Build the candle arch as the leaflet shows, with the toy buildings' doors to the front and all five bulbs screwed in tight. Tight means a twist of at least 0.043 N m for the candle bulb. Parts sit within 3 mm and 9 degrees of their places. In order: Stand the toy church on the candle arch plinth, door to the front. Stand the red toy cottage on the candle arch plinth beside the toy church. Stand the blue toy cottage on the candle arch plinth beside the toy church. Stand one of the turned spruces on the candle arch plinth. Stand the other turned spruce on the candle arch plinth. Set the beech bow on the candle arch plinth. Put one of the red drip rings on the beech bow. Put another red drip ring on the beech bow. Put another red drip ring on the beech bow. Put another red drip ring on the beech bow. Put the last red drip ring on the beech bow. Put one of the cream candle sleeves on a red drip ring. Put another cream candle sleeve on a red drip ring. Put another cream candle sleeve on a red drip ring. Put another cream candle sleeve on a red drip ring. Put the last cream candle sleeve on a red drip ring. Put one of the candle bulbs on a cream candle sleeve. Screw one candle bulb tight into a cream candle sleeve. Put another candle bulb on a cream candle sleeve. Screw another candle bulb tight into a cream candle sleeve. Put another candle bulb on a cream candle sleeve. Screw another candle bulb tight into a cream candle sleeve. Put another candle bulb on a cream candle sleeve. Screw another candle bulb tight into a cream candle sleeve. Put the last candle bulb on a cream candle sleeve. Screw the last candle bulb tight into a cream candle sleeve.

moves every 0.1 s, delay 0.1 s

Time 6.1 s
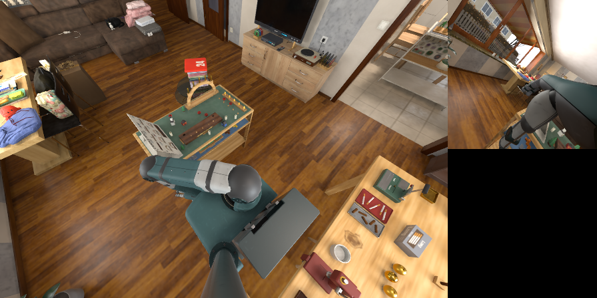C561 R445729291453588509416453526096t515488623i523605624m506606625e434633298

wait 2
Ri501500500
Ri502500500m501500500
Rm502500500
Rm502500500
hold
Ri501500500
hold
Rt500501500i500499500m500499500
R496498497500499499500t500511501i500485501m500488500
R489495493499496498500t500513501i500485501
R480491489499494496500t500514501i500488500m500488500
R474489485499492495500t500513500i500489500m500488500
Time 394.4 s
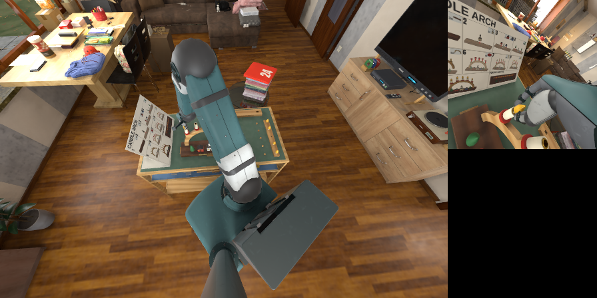C561 R441679384500600500446500584003t510533625i521557626m507545569e484550325

Rt498499499i501502499
Rt497497499i503505500
Rt496497499i503504500
Rt495499500i504501500
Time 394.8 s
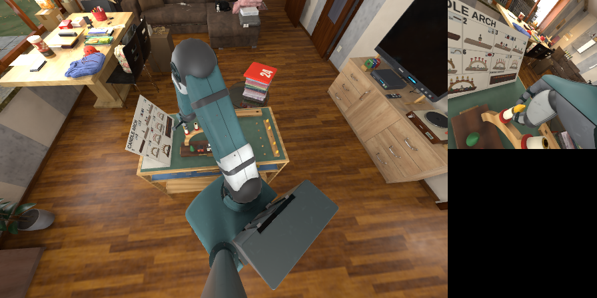C561 R442679384500600500446500584007t511531624i520561625m507545569e484550325

Rt493502500i506497500
Rt493505500i507495500
Rt495506500i504495500
Rt502508499i499493498
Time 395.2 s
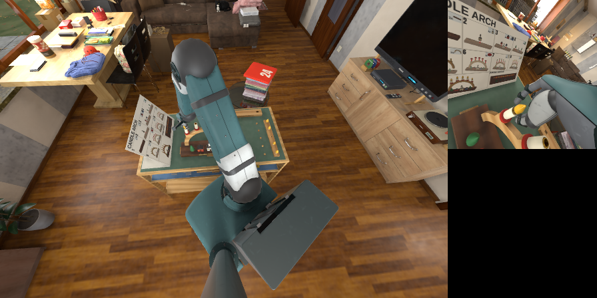C561 R442679384500600500446500584006t504531624i527560626m507545569e484550325

Rt508511499i494489497
Rt511513498i493487496
Rt512508499i496491497
hold
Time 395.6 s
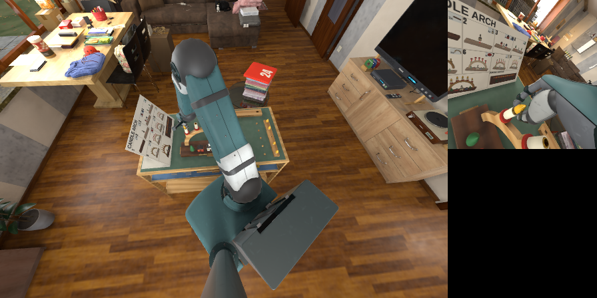C561 R441679384500600500446500584000t504537624i525555625m507545569e484550325

hold
hold
Ri496491496
hold
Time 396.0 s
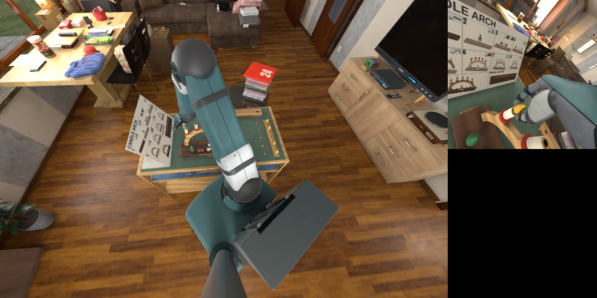C561 R441679384500600500446500584000t506536624i525554625m507545569e484550325

hold
hold
hold
Rt507511497
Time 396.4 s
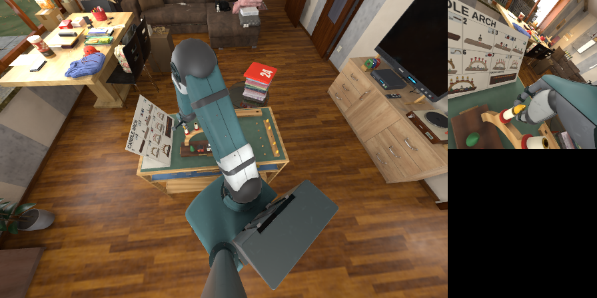C561 R441679384500600500446500584000t506535625i524555625m507545569e484550325

Rt502505498i501496498
Rt497499500i504502500
Rt497497500i503503500
Rt500495500i499505500
Rt506494500i494506500
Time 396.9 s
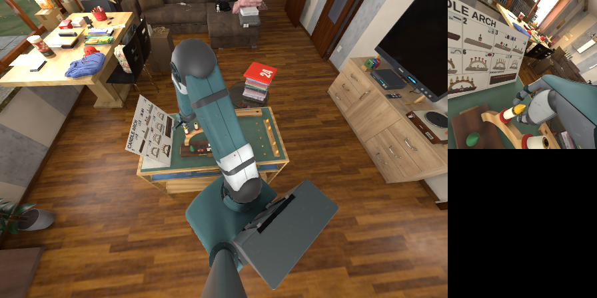C561 R441679384500600500446500584002t503534624i527557625m507545569e484550325

Rt510495500i490505500
Rt501500500i499500500
Rt500501500i500501500m500500501
Rt505500500i497502500m500499504
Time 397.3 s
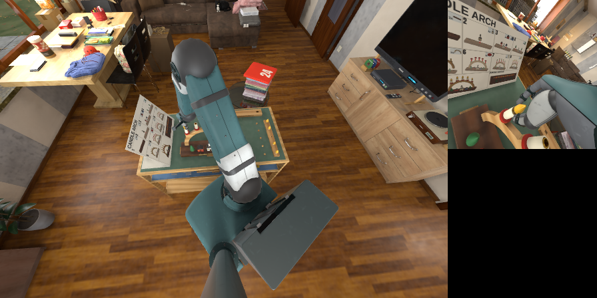C561 R442679384500600500446500584009t509530624i521562625m507545569e484550325

Rm500499505
Ri496502500
R500498500i497501500
R501496500
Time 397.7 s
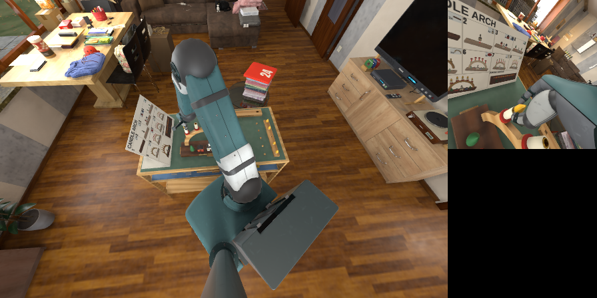C561 R442679384500600500446500584010t515529624i517564625m507544574e484550325

hold
hold
hold
Rt500504500i500496500
hold
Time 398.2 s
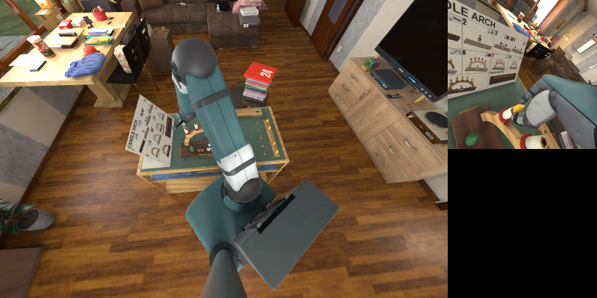C561 R442678384500600500446500584010t515529624i515565625m507544574e485549324

Rt500504500i501496500
Rt500499500
Rt500504499i500496499m500500499
Rt501509497i501492497m500500497
Rt501513496i502489496
Rm500500497
Rm500500497
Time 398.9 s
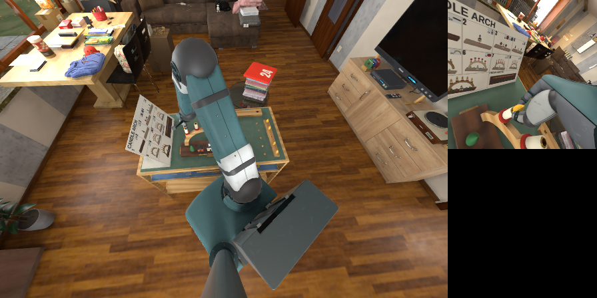C561 R442678384500600500446500584004t515533624i516560625m507544572e484549324

Rm500500497
Rm500500497
Rt501511497m500500501
Rt500499499i500501499m500500503
Rt499495500i500505500m500500505
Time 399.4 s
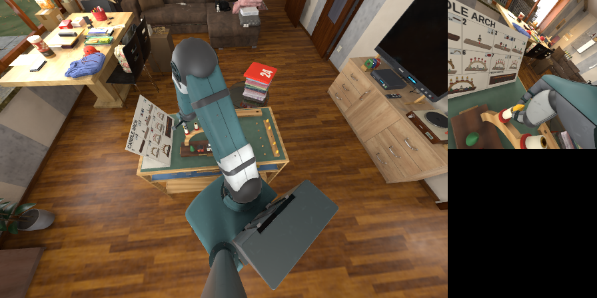C561 R442678384500600500446500584004t515533624i516560625m507544569e484549324

Rt496496500i504504500
Rt491500500i508500500m500501503
Rt488504500i511496500
Rt490506500i509494500m500500502
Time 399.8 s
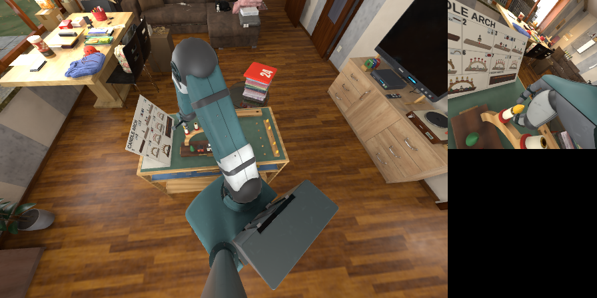C561 R442678384500600500446500584009t509530624i522564625m507544574e484549324

Rt497508500i504493500
Rt505510499i497490498m500500502
Rt510513498i493487496
Rt512508499i495491497
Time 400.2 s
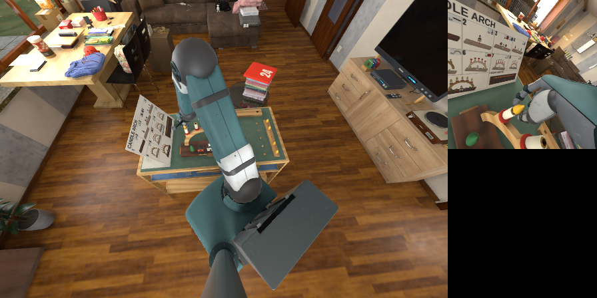C561 R442678384500600500446500584000t504538624i527555624m507544576e484549324

Ri496492497
R500500500i496492497
Rt511508497i495492496
Rt512509497
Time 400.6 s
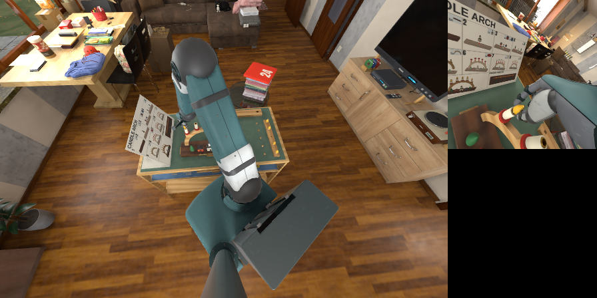C561 R442678384500600500446500584000t505537624i524556625m507544577e484549324

Rt513510496i496491495
Rt513511496i496490496m500500501
Rt513512496
Rt514513496
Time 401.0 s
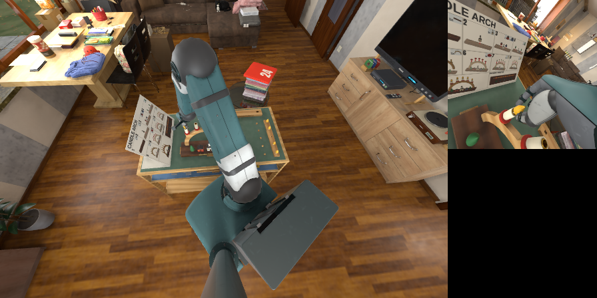C561 R441678384500600500446500584001t506535623i519558624m507544577e484549324

Rt510513496
Rt510507498i499495498
Rt510498500i498504500
Rt510495500i497508500
hold
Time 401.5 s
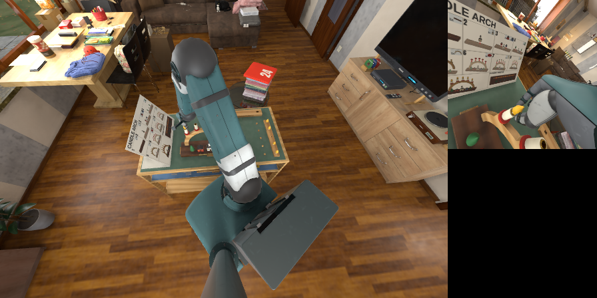C561 R442678384500600500446500584004t509532624i517558624m507544577e484549324

R499500500t503498500i500504500
Rt500499500
hold
hold
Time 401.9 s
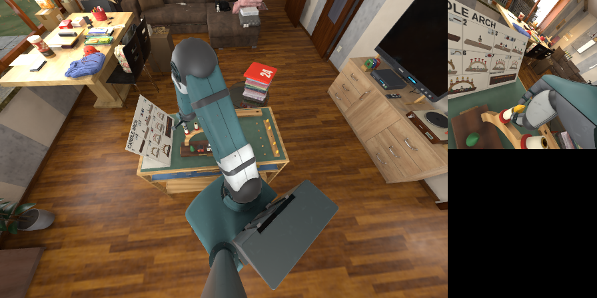C561 R441678384500600500446500584011t516528623i516565624m507545577e484549324

Rt499500501i499500501m500499498
Rm499499497
hold
hold
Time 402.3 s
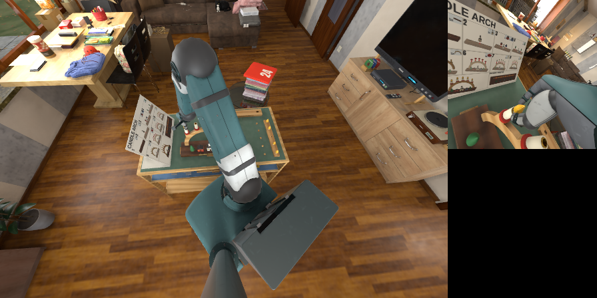C561 R442678384500600500446500584011t515528624i515565625m506544575e484549324

hold
R501488500t500498500i500503500
R501477500
R503474500t500498500
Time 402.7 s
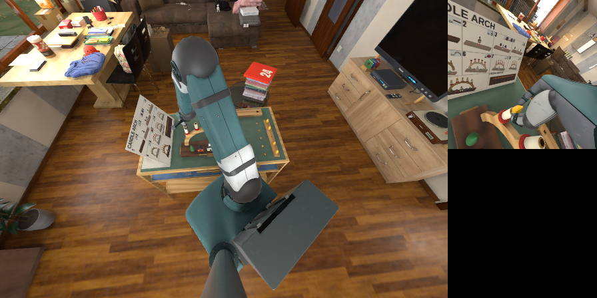C561 R442675384500600500446500584012t515528624i515566625m506544575e485548323

R507479500500501500500
R517484500500503500500
R528488500500505500500
R540491500500508500500
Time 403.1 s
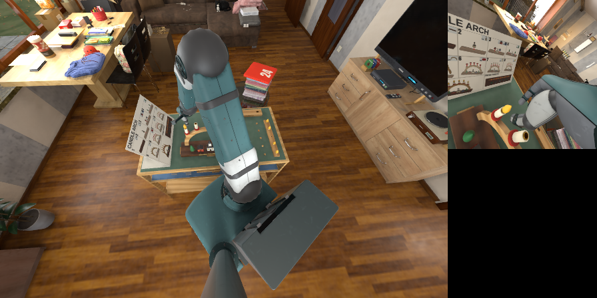C561 R447667384500600500449500586014t515526624i515567625m506544575e490543318

R550494500499510500500
R557495500499512500500
R560496500500513500500
R561498500500514499500
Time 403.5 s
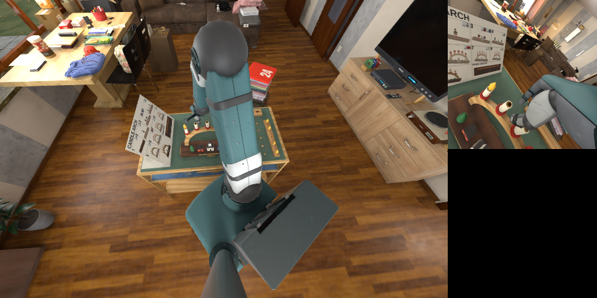C561 R466664384499600500462500593014t515526624i515567625m506544575e498539314

R561501501500514499500
R561505501500514499500
R561509501500515499500
R561514500500515499500
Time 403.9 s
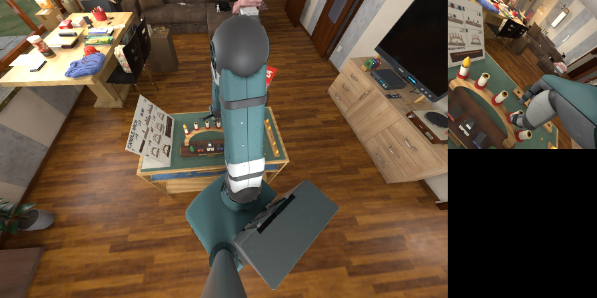C561 R490665383499600500481500598014t515526624i515567625m506544575e507536312

R560520501500515499500
R558525500500515499500
R557527500500515499500
R557528500500514499500
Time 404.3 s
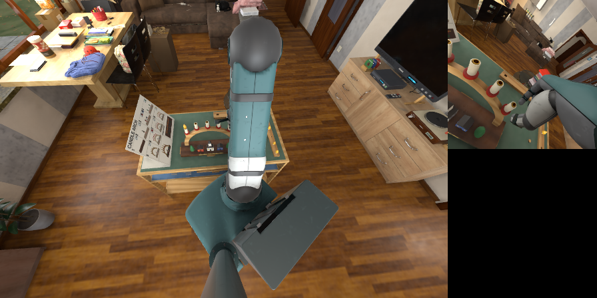C561 R512673383499600500502500600014t515526624i515567625m506544575e514539318

R556529500500514499500
R556530499500514499500
R556530499500514499500
R556530499500513499500
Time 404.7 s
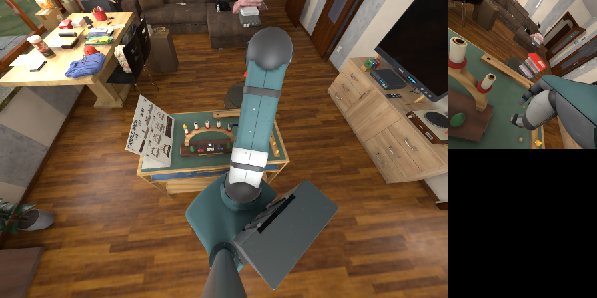C561 R533685383500600500522500598014t515526624i515567625m506544575e524546329

R555530499500513499500
R555529499500513499500
R555529498500513499500
R555530498500512499500
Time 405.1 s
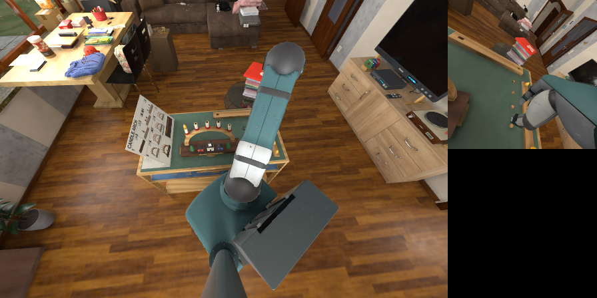C561 R555697383500600500539500592014t515526624i515567625m506544575e538557336

R554530498500511499500
R552528499500510499500
R548525499500510499500
R542522498501508499500
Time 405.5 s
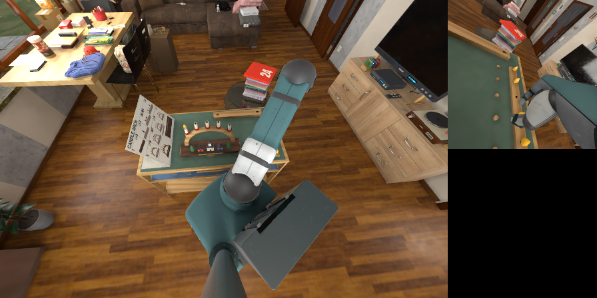C561 R575708383500600500553501585014t515526624i515567625m506544575e551568339

R535519498500507499500
R526514498500505500500
R519510499500503500500
R511505499
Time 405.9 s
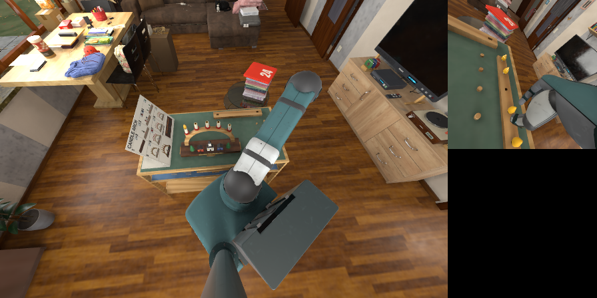C561 R588715382499600500560501580014t515526624i515567625m506544575e560577339

hold
hold
hold
hold
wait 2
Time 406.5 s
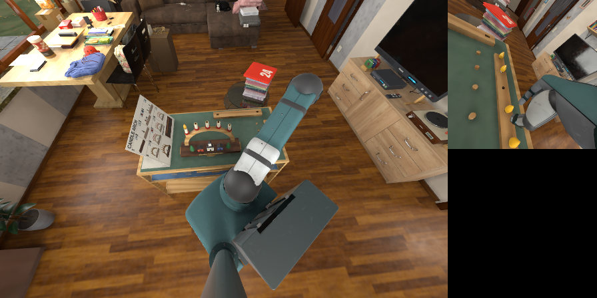C561 R590716382500600500561500580014t515526624i515567625m506544575e561578339

R503506505
R505512509
R505515509
R503515505
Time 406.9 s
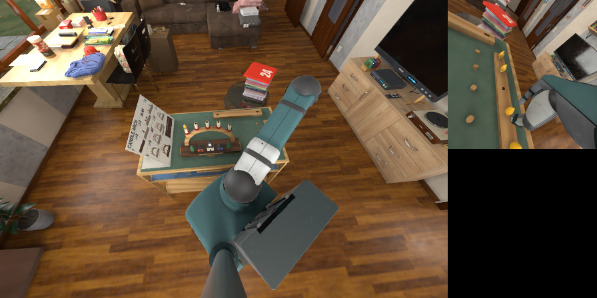C561 R591719384500600500561500580014t515526624i515567625m506544575e562581340

R501516502
R501518501
R500517500
R500512500
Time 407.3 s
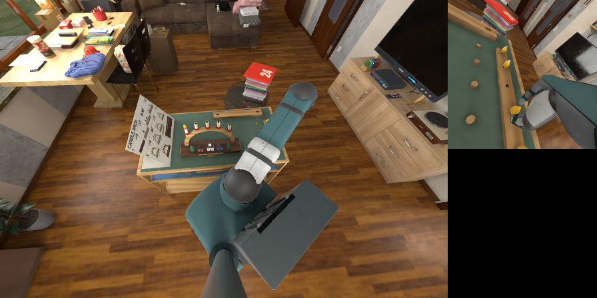C561 R592726386500600500560500580014t515526624i515567625m506544575e563587342

R500506500
hold
R500500500
hold
Rt500506500i500495500
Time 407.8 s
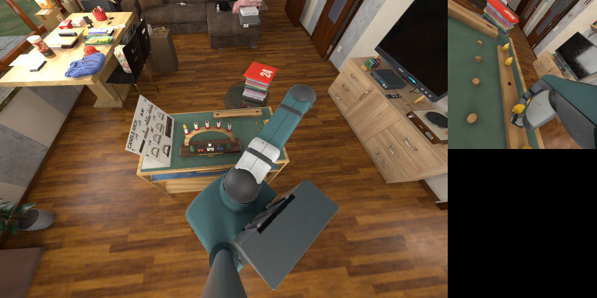C561 R592729386500600500560500580014t515526624i515567625m506544575e564591343

hold
Rt500505500i500495500
Rt500505500i500495500
Rt500504500i500495500
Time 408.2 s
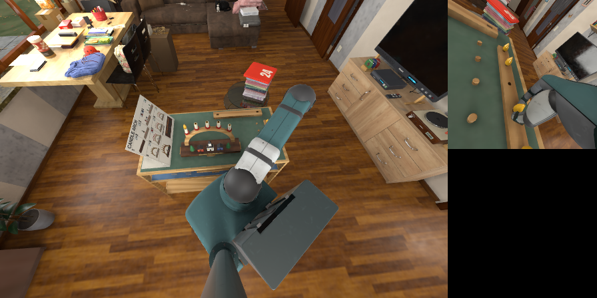C561 R592729386500600500560500580006t515532625i515562626m506543575e564591343

Rt500503499i500497499
Rt501508497i502491497m500500497
Rt501514495i502486495
Rt501515495i502486495m500500497
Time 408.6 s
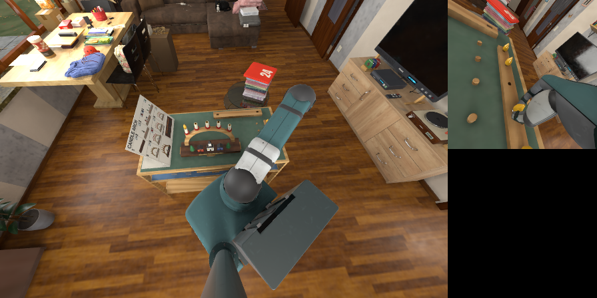C561 R592729386500600500560500580004t515533624i516560625m506544573e564591343

Rt501516495i502485495m500500497
Rm500500497
Rm500500497
Rm500500497
R500498500
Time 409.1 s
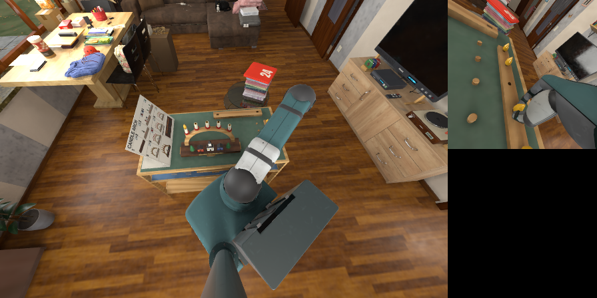C561 R592729386500600500560500580004t515533624i516560625m506544569e564591343

R499490500t502515495m500500497
R497481500
R491476500500498500500m500500497
R482475500500496500500
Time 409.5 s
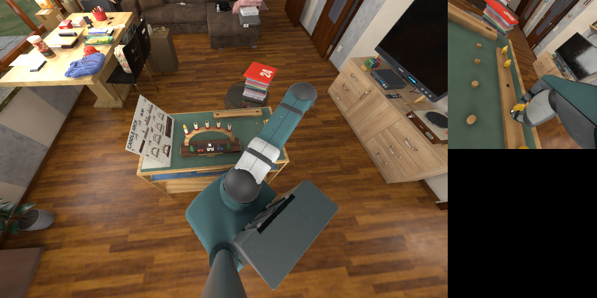C561 R591725386500600500560500580004t515533624i516560625m506544566e563587342

R470473500500494500500m500501498
R461471500500493500500
R455471500500491500500
R452471500500491500500
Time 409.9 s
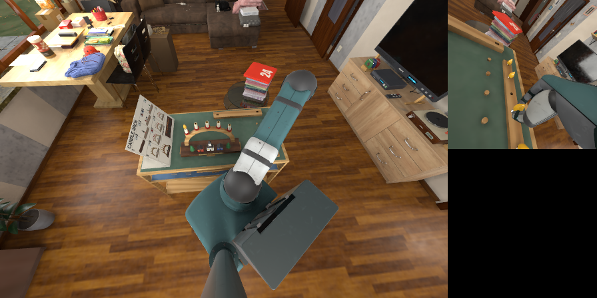C561 R580714385501600500554499584004t515534624i516560625m506545563e556576341

R451471500501490500500
R450470501501489500500
R449470501500489500500
R450470501500489500500
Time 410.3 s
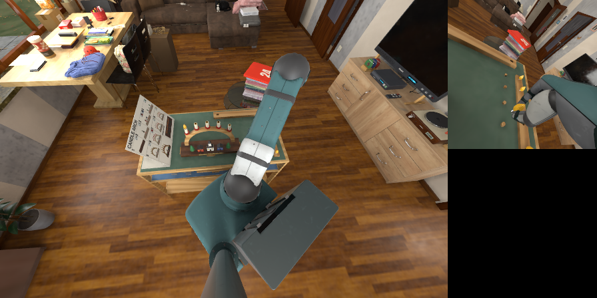C561 R561701385501600501542498591004t515534624i516560625m506545563e544563340

R450471500500489500500
R449471500500488500500
R449471501500488500500
R449470501500488501500
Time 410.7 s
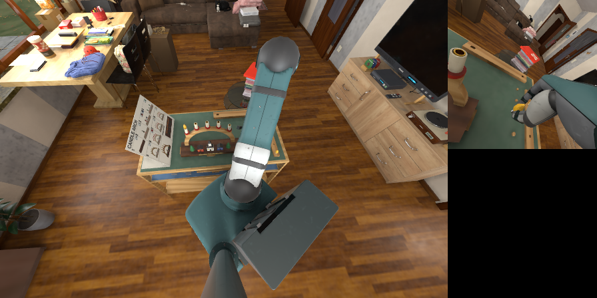C561 R542689385502600502527498596004t515534624i516560625m506545563e531552334

R449470501500487501500
R448470501500487500500
R448471501500487500500
R449471500500487500500
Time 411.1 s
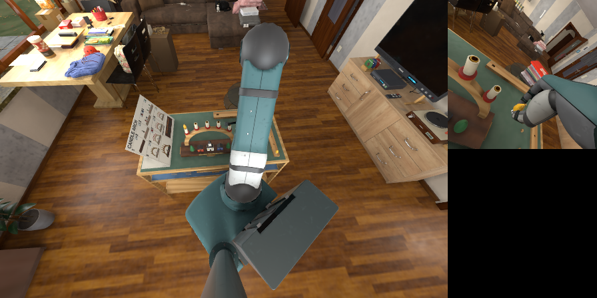C561 R522677385502600503509497600004t515534624i516560625m506545563e519543324

R450472500500487501500
R451474500500488501500
R453479501500488501500
R454485501500489500500
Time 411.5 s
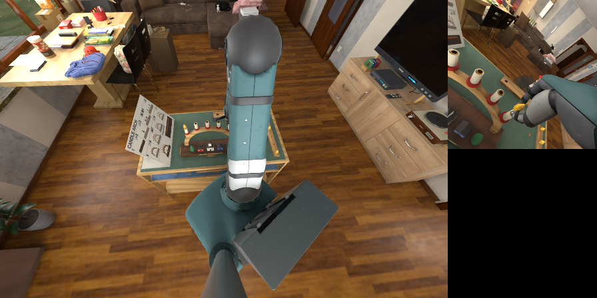C561 R503666385501600503491497600004t515534624i516560625m506545563e512537313

R450488500500488501500
R445490500501487501500
R444493500501487501500
R446496500500487500500
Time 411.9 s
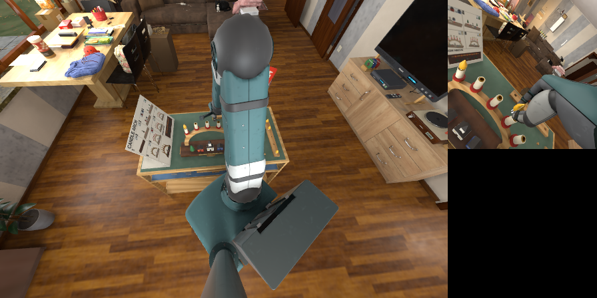C561 R484660385500600504474496597004t515534624i516560625m506545563e506535309

R452500499500489500500
R459503499500491501500
R468508499501494501500
R477511499500495501500
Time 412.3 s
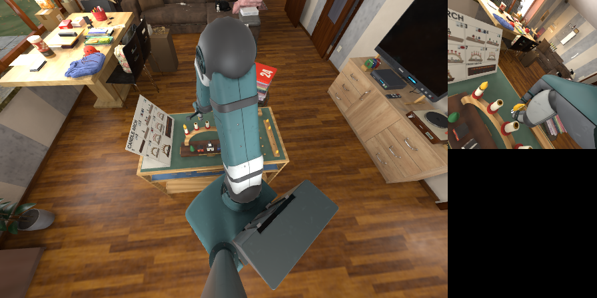C561 R465660386500600504460496591004t515534624i516560625m506545563e500537311

R487513500
R494512499
R498508499
hold
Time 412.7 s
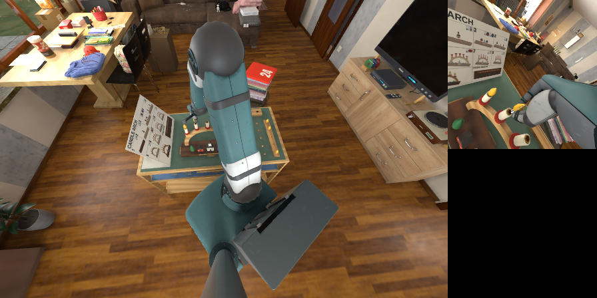C561 R459665385499600504456496590004t515534624i516560625m506545563e497540315

hold
hold
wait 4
R501500501500502501500
R501501502499502501500
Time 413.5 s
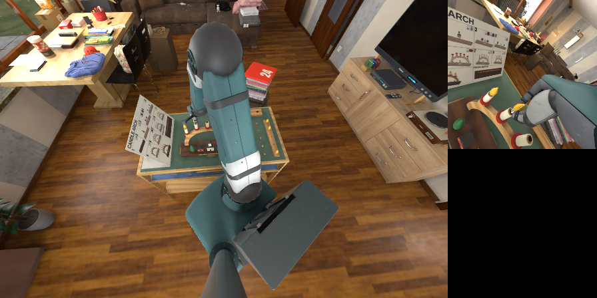C561 R459665385499600504456496590004t515534624i516560625m506545563e496540316

R501503501
R500505501
R500506500
R500504500499500500500
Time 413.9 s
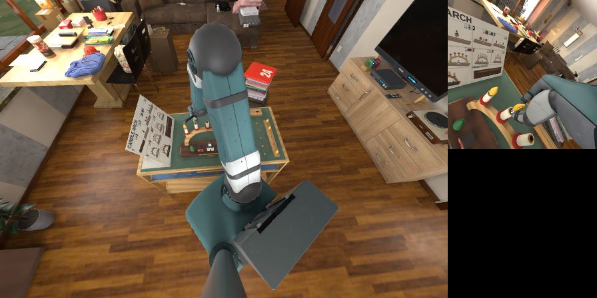C561 R459667386498600504457496590004t515534624i516560625m506545563e496541317

R499502500497500499500
R498500500497499498500
hold
hold
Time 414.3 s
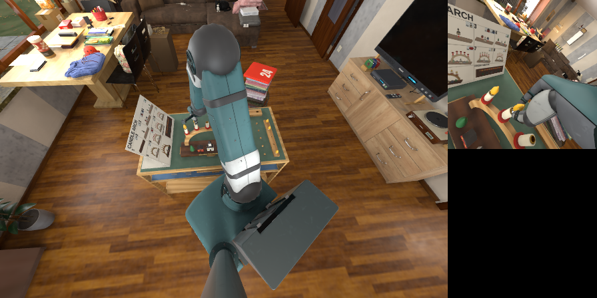C561 R459668386500600501457500590004t515533624i516560625m506545563e495541318

hold
Rt501507498i501493498m500500501
Rt500496500i500504500m500500502
Rt498496500i501505500m500500503
Rt494498500i505503500m500500503
Rt490502500i510499500
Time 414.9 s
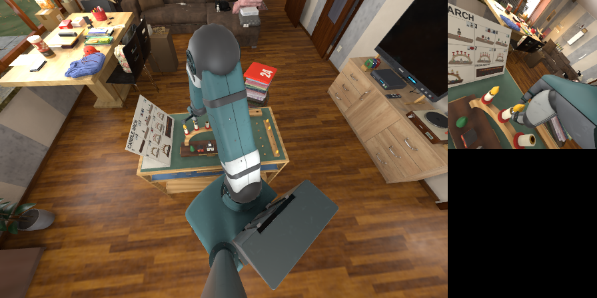C561 R459668386500600501457500590009t515530624i516563625m506545565e495541318

Rt489505500i511495500m500500502
Rt492506500i507494500
Rt500508500i501492499
Rt507512499i495488497m500500501
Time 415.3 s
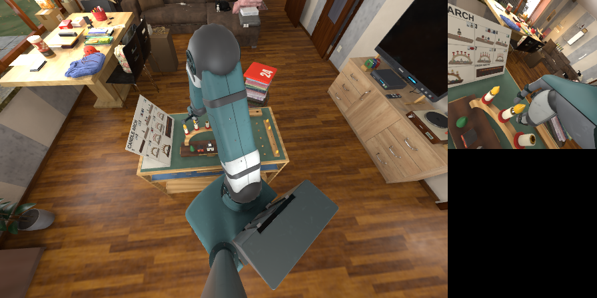C561 R459668386500600500457500590004t503534624i528560626m506545568e495541318

Rt511513498i494486496
Rt512508499i495490497m500500501
Rt512508498i496491496
Ri496490495
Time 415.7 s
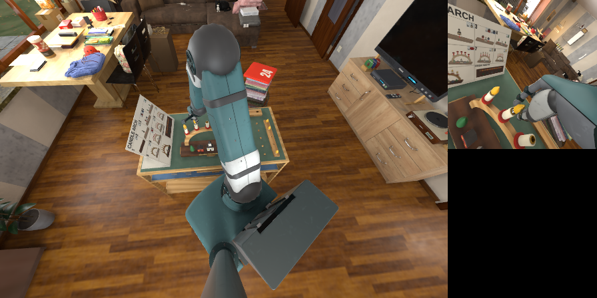C561 R459667386500600501457500590000t505538625i525556626m506545569e495541318

Rt511510496i495490495m500500501
Rt511512496i495489495
Rt511513495i496488495
Ri498487495
